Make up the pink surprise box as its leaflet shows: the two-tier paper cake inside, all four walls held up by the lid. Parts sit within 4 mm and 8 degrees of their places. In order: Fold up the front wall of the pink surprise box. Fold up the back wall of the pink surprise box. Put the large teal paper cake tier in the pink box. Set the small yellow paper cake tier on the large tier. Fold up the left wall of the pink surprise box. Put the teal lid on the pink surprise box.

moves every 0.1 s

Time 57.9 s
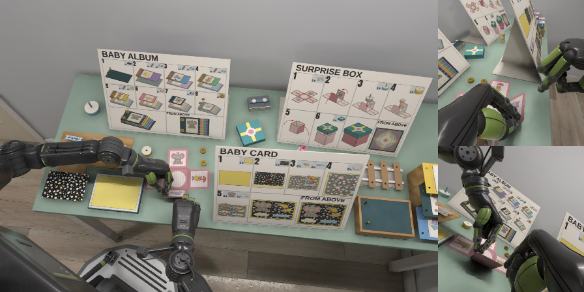C566 R472763322496586551509450586000t522544580i517548625m506544575r490540566l478538559e513719213 L456773338519581445412489453000t515457624i524451625m506451625r490459559l478459553e349738348

L499494500t501493498i499502499m500502499r500500499l500500499
L498486500t500505500i501491501m500491501r500500502l501501502e500493506
L498478500t500518501i500480501m501480501r500501504l500501503
L498472499t500523500i501479500m500482500l500502506
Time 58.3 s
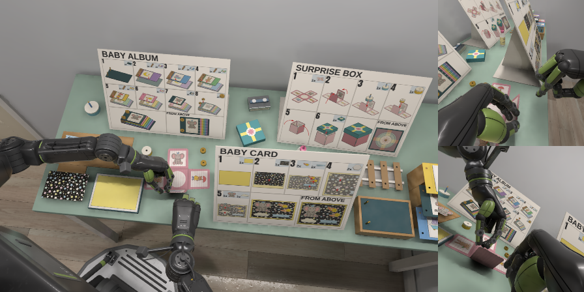C566 R472763322496586551509450586000t522544580i517548625m506544575r490540566l478538559e513719213 L456766338519581445412489453014t515466624i524438626m507438626r490459561l478460555e349736350

L500475499502496499500i499483500m500483500l500501504
L501486499504489498500t500510500r500500502l501501503
L501495499505485497500r500500502
L501497499506483496500r500500502l500500501
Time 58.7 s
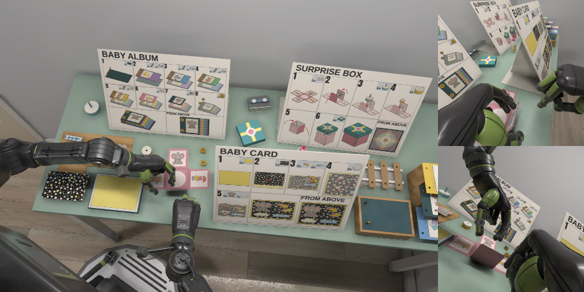C566 R472763322496586551509450586000t522544580i517548625m506544575r490540566l478538559e513719213 L457761338531584455421495438040t515481624i523426626m507426625r490460564l479461559e348737349

L502497499506482496500r500500502l500500501
L502497499506482496500r500500502
L502497499506482496500
L502498499506482496500r500500501
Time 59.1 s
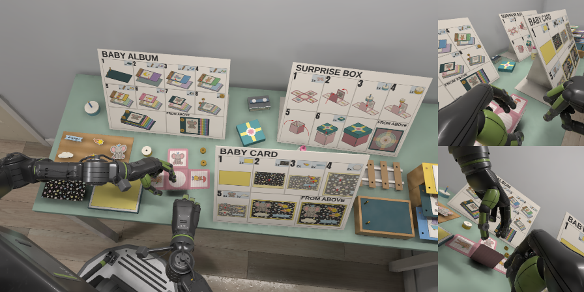C566 R472763322496586551509450586000t522544580i517548625m506544575r490540566l478538559e513719213 L459760338546585473441506419040t515481625i523426626m507426625r490460566l479461560e349744341

L502498499506483496500
L502497499507482496500
L502498499507482496500e514515478
L503498499506482496500
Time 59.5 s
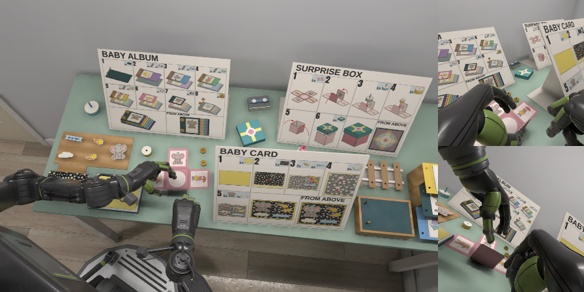C566 R472763322496586551509450586000t522544580i517548625m506544575r490540566l478538559e513719213 L460760339555583495465518408040t515481625i523426626m507425625r490460566l479461560e354752331

L503498499506483497500
L502498499506482497500
L503498499506482497500
L503498499506482496500e519505479
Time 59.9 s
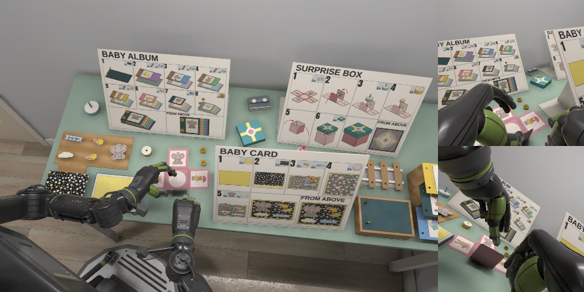C566 R472763322496586551509450586000t522544580i517548625m506544575r490540566l478538559e513719213 L462759339558580518491527404040t515481625i523426626m507425625r490460566l479461560e361757321

L502499498505486497500
L500499499
hold
hold
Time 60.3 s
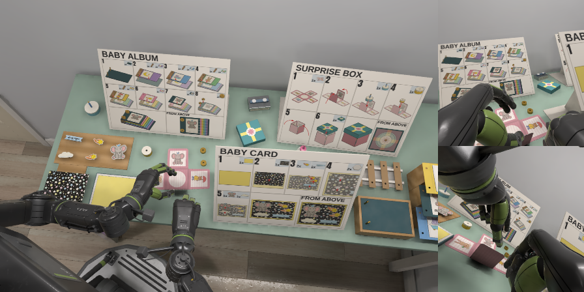C566 R472763322496586551509450586000t522544580i517548625m506544575r490540566l478538559e513719213 L463759339557578526500531405040t515481625i523426626m507425625r490460566l479461560e365757317

hold
R502498495 L497505498500500498500t500494500i500506500m500505500
R506498489 L494511495499501497500
R508499487 L493513494499501497500i500506500m500505500
